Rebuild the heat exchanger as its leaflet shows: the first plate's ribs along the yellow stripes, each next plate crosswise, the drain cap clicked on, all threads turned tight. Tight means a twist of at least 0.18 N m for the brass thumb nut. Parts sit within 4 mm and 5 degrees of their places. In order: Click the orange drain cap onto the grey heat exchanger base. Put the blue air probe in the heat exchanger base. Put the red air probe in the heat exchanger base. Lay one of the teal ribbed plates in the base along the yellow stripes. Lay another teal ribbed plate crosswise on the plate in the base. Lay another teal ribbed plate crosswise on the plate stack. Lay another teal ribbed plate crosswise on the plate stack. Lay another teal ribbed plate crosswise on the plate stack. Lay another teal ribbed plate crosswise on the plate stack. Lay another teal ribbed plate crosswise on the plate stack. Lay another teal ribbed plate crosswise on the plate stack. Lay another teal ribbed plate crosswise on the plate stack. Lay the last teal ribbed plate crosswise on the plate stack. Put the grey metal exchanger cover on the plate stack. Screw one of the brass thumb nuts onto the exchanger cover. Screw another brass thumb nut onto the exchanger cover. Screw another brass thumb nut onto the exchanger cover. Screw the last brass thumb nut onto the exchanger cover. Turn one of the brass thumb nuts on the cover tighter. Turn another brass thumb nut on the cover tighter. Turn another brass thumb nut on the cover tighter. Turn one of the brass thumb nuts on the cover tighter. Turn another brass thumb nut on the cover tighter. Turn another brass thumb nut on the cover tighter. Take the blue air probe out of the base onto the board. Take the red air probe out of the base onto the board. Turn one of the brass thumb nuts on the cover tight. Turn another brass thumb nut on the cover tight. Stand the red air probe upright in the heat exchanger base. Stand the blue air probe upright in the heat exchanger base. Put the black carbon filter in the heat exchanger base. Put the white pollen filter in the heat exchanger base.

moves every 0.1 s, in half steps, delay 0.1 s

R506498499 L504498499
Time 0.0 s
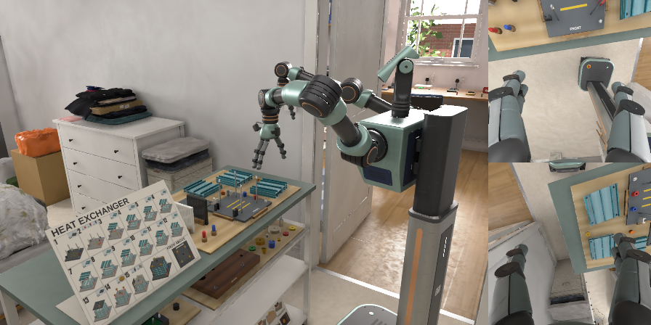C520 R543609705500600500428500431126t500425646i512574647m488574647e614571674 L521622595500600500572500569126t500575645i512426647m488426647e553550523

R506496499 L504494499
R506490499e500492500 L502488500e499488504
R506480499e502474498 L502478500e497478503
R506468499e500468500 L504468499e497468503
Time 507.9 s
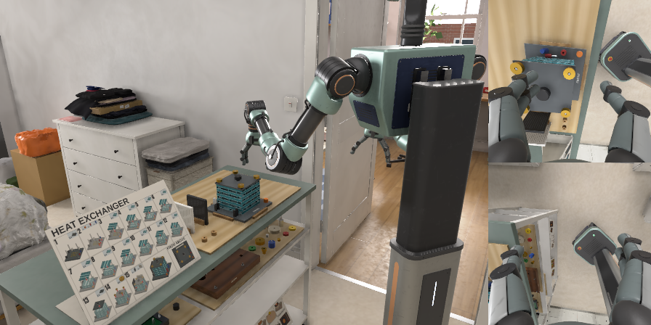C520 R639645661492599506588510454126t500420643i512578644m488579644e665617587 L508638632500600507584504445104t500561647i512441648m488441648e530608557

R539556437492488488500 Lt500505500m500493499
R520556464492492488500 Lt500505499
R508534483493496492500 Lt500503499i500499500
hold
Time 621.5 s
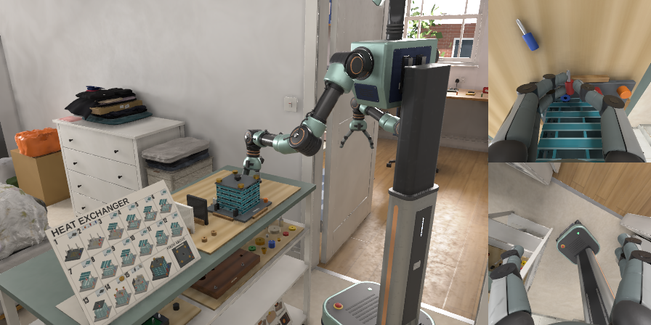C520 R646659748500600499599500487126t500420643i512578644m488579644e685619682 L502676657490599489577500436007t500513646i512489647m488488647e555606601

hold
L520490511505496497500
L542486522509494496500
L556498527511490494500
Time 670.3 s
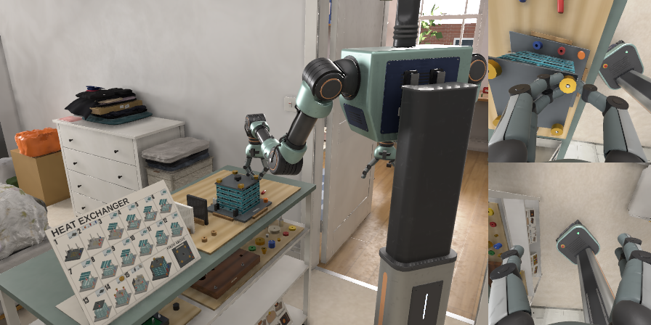C520 R642659632500600499591500458126t500420643i512578644m488579644e660619557 L508652632500600501590501456014t500516644i512483645m488486645e531610557

L500500500500504500500
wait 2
L500502500t500489496i500507498m500506498
L500502502498502500500t500501500i500501500m500501500
L502504502t500501500i500498500m500498500
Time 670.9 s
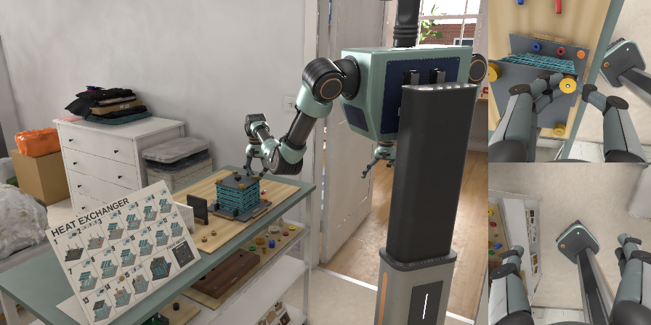C520 R642659632500600499591500458126t500420643i512578644m488579644e660619557 L508652632500600501588501453014t500516645i512483645m488486645e531610557

Lt500502499i500497500m500497500
Lt500502499i500495500m500495500
L502502500t500508500i500490501m500489501
Lt500512500i500485502m500484502
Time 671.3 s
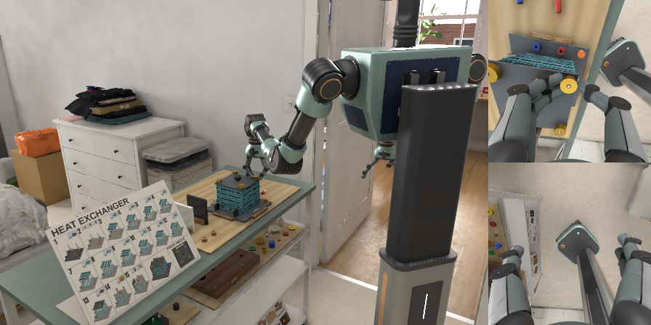C520 R642659632500600499591500458126t500420643i512578644m488579644e660619557 L508653632500600500588500453019t500520644i512482644m488485644e531609558

Lt500509501i500484503m500483503
Li500485503m500485503
L500502498i500488502m500487502
Li500490502m500490502
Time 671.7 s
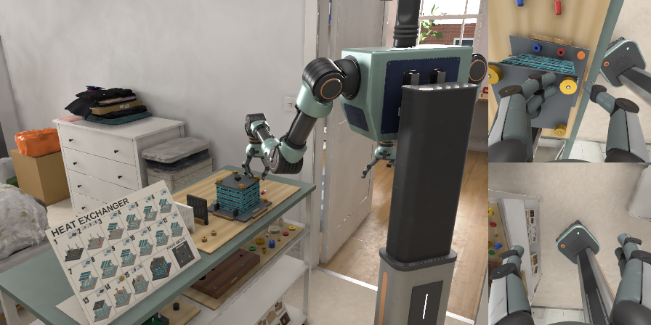C520 R642659632500600499591500458126t500420643i512578644m488579644e660619557 L508652632500600500588501452042t500530645i512470646m488472646e531609558

L498504498
Li500495501m500496501
Li500497501m500498501
Li500499501m500499501
Li500500501m500500501
L499506496498496498500i500501501m500501501
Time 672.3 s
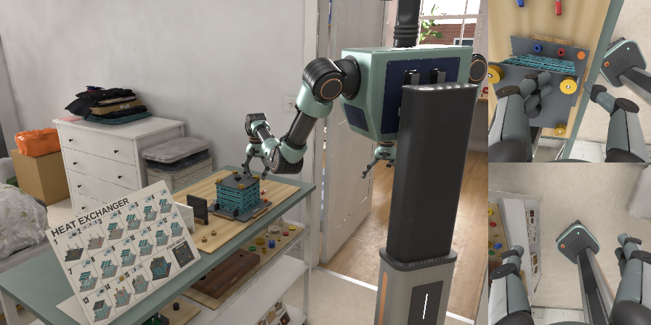C520 R642659632500600499591500458126t500420643i512578644m488579644e660619557 L508652633499600500588501452048t500531645i512464647m488466647e531609558

L501506496498476498500m500501500
L503506497498454498500i500502500m500502500
L503506495498444498500m500503500
L502506490498444498500i500502500m500503500
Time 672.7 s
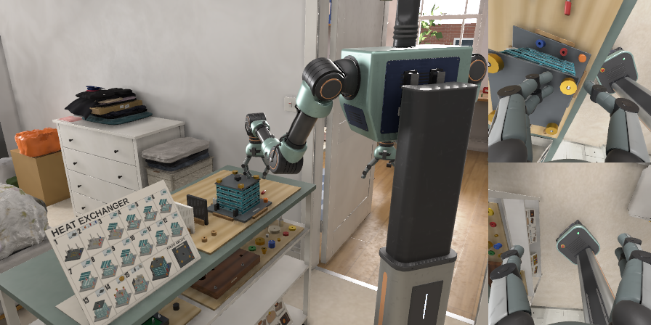C520 R642659632500600499591500458126t500420643i512578644m488579644e660619557 L508652633499600501596501473047t500531645i512466647m488467647e532609558

L500504484498454498500m500504500
L498504479498468498500i500502500
L498504473498490498500m500503500
L499504469498512498500
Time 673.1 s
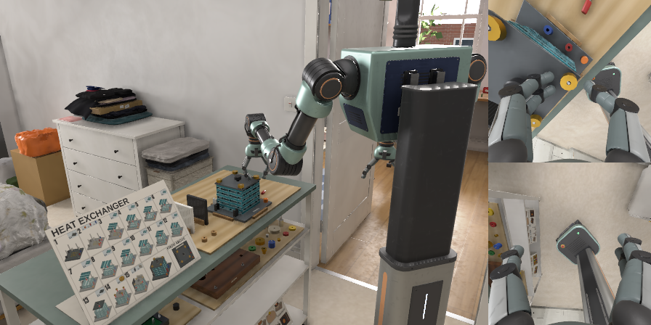C520 R642659632500600499591500458126t500420643i512578644m488579644e660619557 L508652631500600501600500501044t500531645i512469647m488471647e531610556

L498504463498532500500
L496504460498546500500
L493504457498556498500
L487504456498562498500m500499500
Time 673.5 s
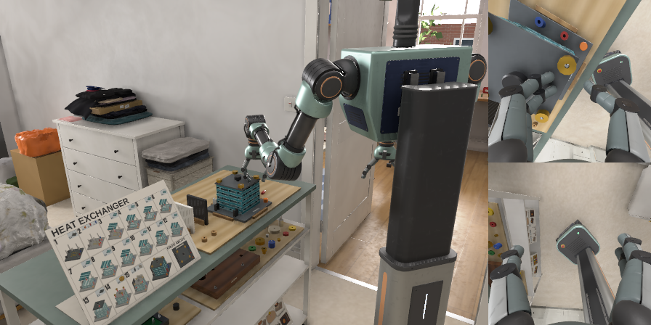C520 R642659632500600499591500458126t500420643i512578644m488579644e660619557 L507652624500600500597501474042t500531645i512469647m488473647e529612550

L483504457498564498500
L478504460498562500500m500498500
L473504463498562500500
L469504466498562500500
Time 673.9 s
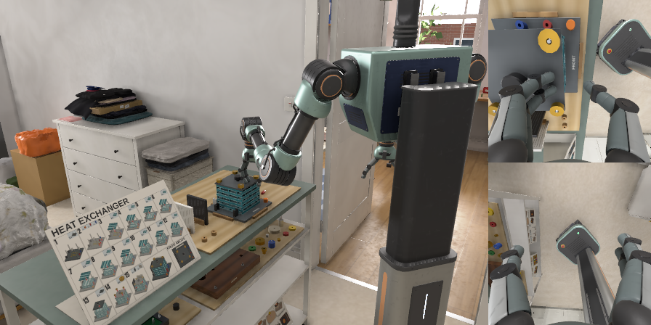C520 R642659632500600499591500458126t500420643i512578644m488579644e660619557 L503652616499600500574501433043t500531645i512470647m488472646e524612541

L465504472498560498500
L464504476498560498500i500499500m500499501
L468504479498560500500
L471504481498560500500
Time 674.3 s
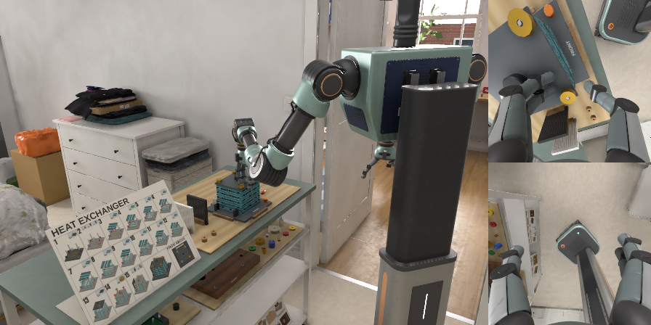C520 R642659632500600499591500458126t500420643i512578644m488579644e660619557 L496652611500600501538501407043t500531645i512469646m488472646e516609535

L477504485498556500500m500498501
L484504488498550500500
L491504494498542500500
L496504499498532500500
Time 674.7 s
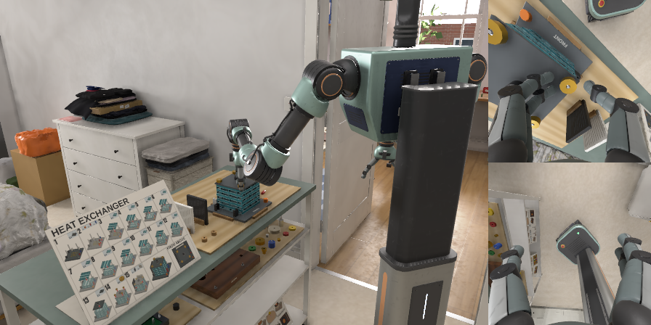C520 R642659632500600499591500458126t500420643i512578644m488579644e660619557 L492652609500600501498501400043t500531645i512468646m488472646e511606533

L500504500498518500500m500497501
hold
Li500501501m500495501
hold
Lt500495500i500505500m500503500
L502506498t500488500i500512500m500512500
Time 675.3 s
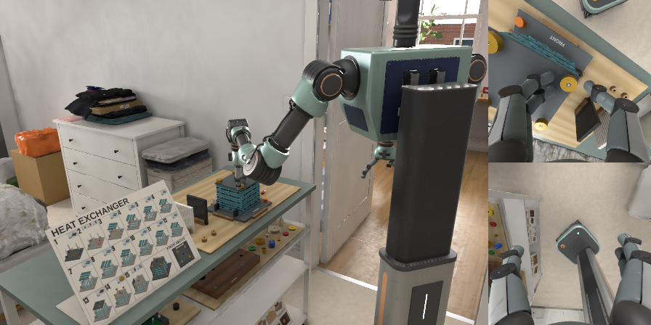C520 R642659632500600499591500458126t500420643i512578644m488579644e660619557 L491652609500600501487501401043t500531645i512469647m488472647e511606533

Lt500488500i500512500
Lt500488500i500512500m500512500
L502508492t500501500i500512500m500505500
Lt500502499i500505500m500505500
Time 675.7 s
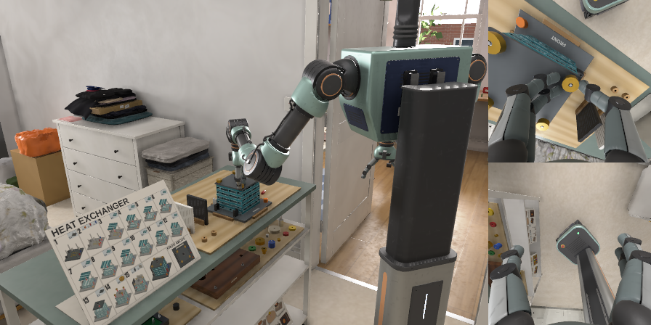C520 R642659632500600499591500458126t500420643i512578644m488579644e660619557 L491652610500600501487501401023t500521646i512479647m488482646e511606533

Lt500502499i500506500m500504500
Li500506500
hold
Li500503500m500500501
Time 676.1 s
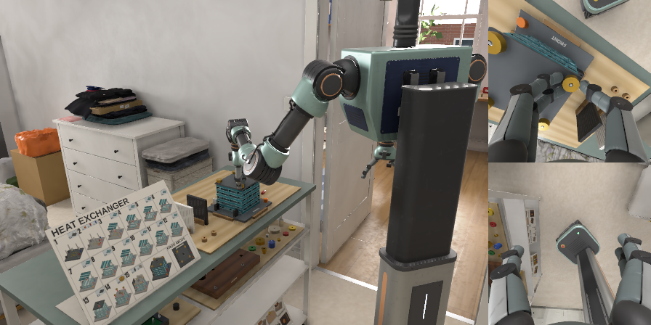C520 R642659632500600499591500458126t500420643i512578644m488579644e660619557 L491652610500600501487501401021t500523646i512482647m488487646e511606533

Lt500490497i500507498m500506498
Lt500481493i500514494m500513494
Lt500476490i500518493m500517492
L501506494498506500500t500479491i500516494
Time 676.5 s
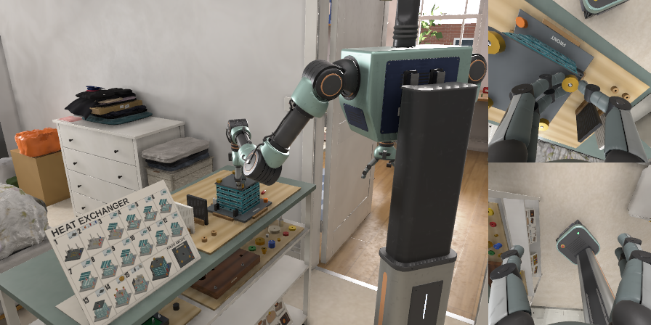C520 R642659632500600499591500458126t500420643i512578644m488579644e660619557 L491652610500600501487501401015t500519645i512485646m488489646e511606533

L503504495498514500500t500479491i500516494m500516494
L503504495498516502500i500517494m500514494
L504504493498516502500
L504504493498516500500
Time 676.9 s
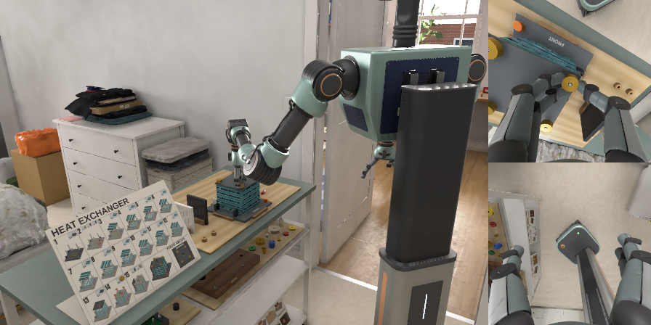C520 R642659632500600499591500458126t500420643i512578644m488579644e660619557 L491652610500600501478501402012t500518644i512485646m488492645e511606533

L506506493498516500500
L506506493498516500500
L506506493498516500500i500517494m500510496
L506506493498518500500
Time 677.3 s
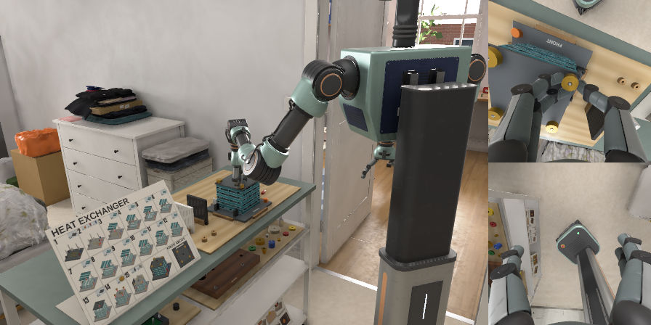C520 R642659632500600499591500458126t500420643i512578644m488579644e660619557 L490652610500600501467501406012t500518644i512484646m488494644e511606533

L506506493498516502500
L506506493498512502500t500481491m500507496
L506506493498510500500
L506506491498508500500t500482492i500518494m500505498
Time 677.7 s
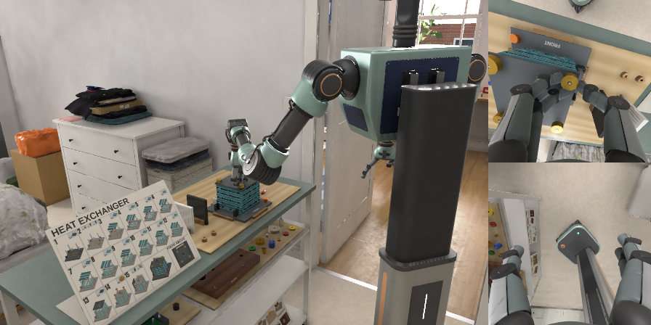C520 R642659632500600499591500458126t500420643i512578644m488579644e660619557 L490652610500600501458501409011t500517644i512483646m488496644e511606533

L506506491498508500500
hold
L508506493498506502500
L508506493498508502500
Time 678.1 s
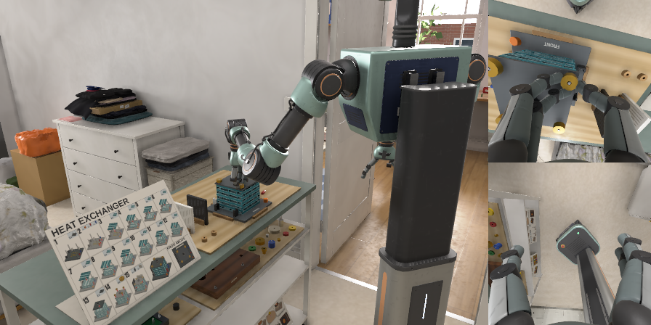C520 R642659632500600499591500458126t500420643i512578644m488579644e660619557 L490652610500600501455501411011t500517644i512483646m488496644e511606533

L508506493498508500500
L508506493498508500500m500503498
L508506492498508500500
L508506492498508502500
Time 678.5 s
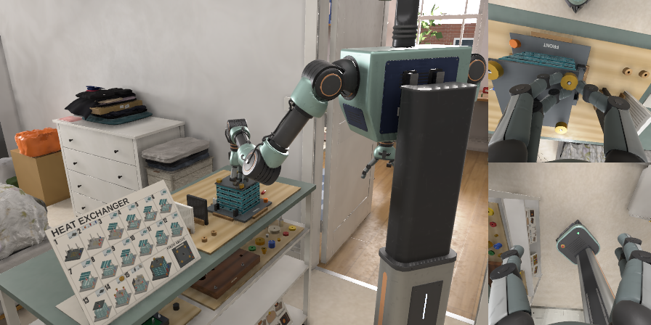C520 R642659632500600499591500458126t500420643i512578644m488579644e660619557 L490652610500600501451501413011t500517644i512482646m488496644e511606533

L508506492498508502500
L508506492498508500500t500481491i500521493
L508506492496508499500
hold
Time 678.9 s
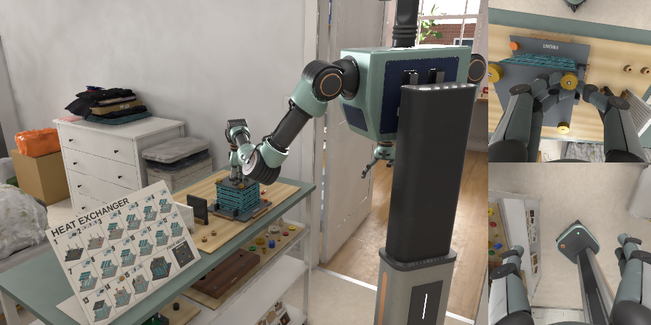C520 R642659632500600499591500458126t500420643i512578644m488579644e660619557 L490652610500600501447501415011t500517644i512482646m488496644e511606533

L508506492498506502500
L508506492498508502500
L508506492498510500500
L508506492498512500500t500481491i500522492m500501500
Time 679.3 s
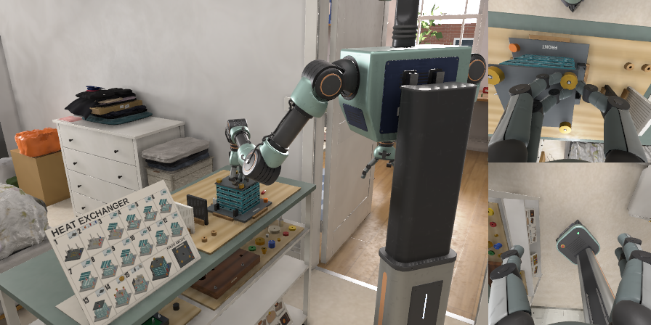C520 R642659632500600499591500458126t500420643i512578644m488579644e660619557 L490652610500600501444501417010t500517644i512482646m488497643e511606533

L508506492498516500500
L508506490498518502500
L508506490496516501500
hold
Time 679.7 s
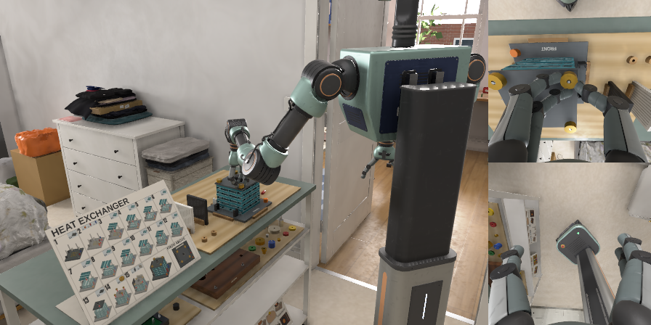C520 R642659632500600499591500458126t500420643i512578644m488579644e660619557 L490652610500600501436501423008t500515643i512481646m488498643e511606533

L508506490498504500500t500484492m500499501
hold
hold
L509508488t500489496i500516495m500499501
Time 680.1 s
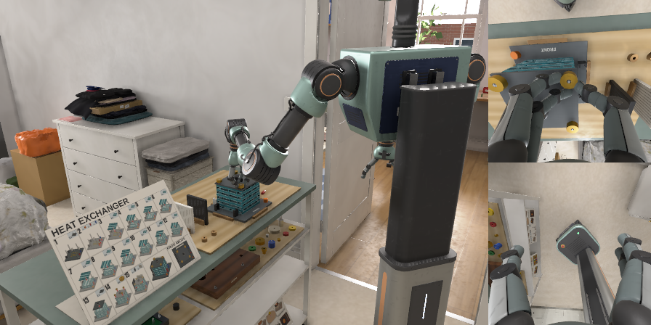C520 R642659632500600499591500458126t500420643i512578644m488579644e660619557 L490652611500600502434501425009t500515643i512481646m488498644e511606533

Lt500497499i500505499m500499500
L508510490t500501500i500499500
L508510490t500502500i500498500m500498500
Lt500503500i500497501m500496500
Lt500504500i500496501m500493501
Lt500509500i500492501m500479502
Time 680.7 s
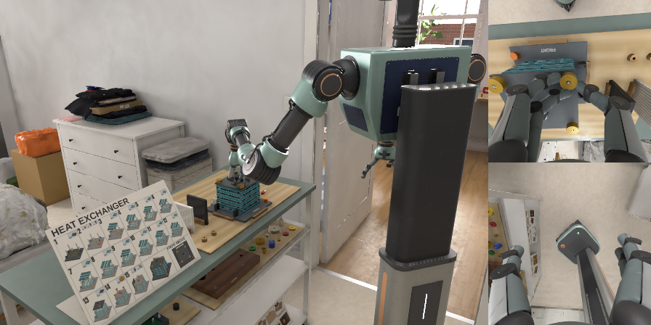C520 R642659632500600499591500458126t500420643i512578644m488579644e660619557 L490652610500600501433501425013t500518644i512479645m488497643e511606533

Lt500507501i500491501m500474503
Lt500504501i500491502m500473503
Li500491503m500485502
Lt500500501i500491503m500490502
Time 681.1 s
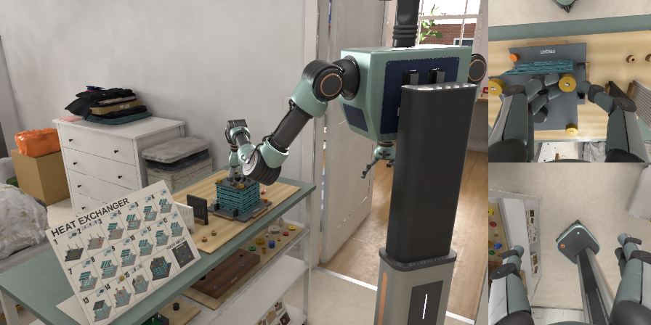C520 R642659632500600499591500458126t500420643i512578644m488579644e660619557 L490652609500600501433501425032t500526645i512476645m488477645e511606533

Lm500494502
L504506499498498500500i500491503m500495502
L506504499498490500500m500496502
L511504498498480502500i500491503m500497502
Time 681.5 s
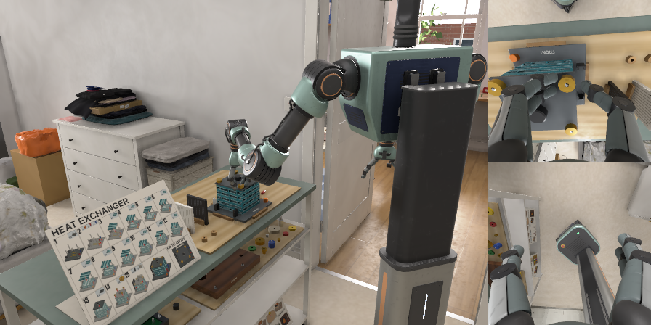C520 R642659632500600499591500458126t500420643i512578644m488579644e660619557 L490652609501600501434501425036t500526645i512474646m488472646e511606533

L509504498498466502500m500498502
L507504497498456500500m500499502
L502506498500448500500m500500502
L500506498500446502500m500501501
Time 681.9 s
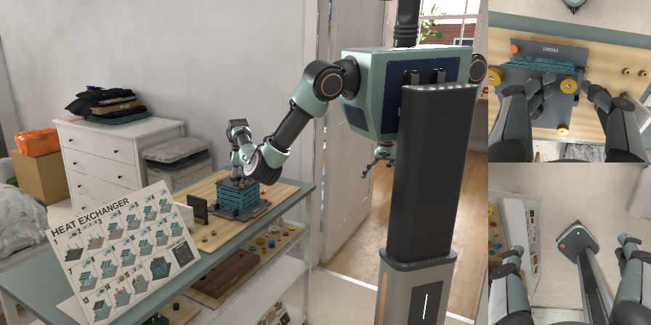C520 R642659632500600499591500458126t500420643i512578644m488579644e660619557 L492652609501600500452501412038t500526646i512471647m488471647e511606533

L499506496498454502500i500496501m500502501
L499508496498464500500i500498501m500503500
L499508496498478500500m500503500
Li500499500m500503500
